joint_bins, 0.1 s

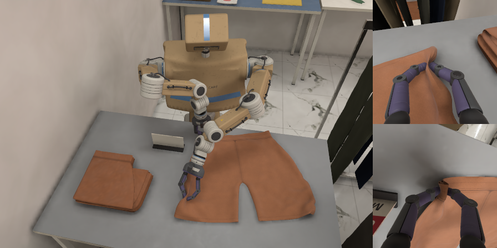R joints 119 -5 -101 117 -63 14 123, 258 -18 36, 1 7 -100, -2 100 7, 1, tips 0 5 143, 0 23 144. L joints 98 -13 -114 60 -32 -25 -132, 603 -109 54, 72 -39 -57, -44 -90 6, 1, tips 0 -5 143, 0 -22 145. Torso joints 377. Base. Camera 1207 -50 1177, -67 -3 -74, -1 100 -4

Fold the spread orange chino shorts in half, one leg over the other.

129 132 133 130 127 129 128 0 128 128 128 128 127 127 134 133 135 136 120 127 135 0 128 128 128 128 130 127 128 128 128 128
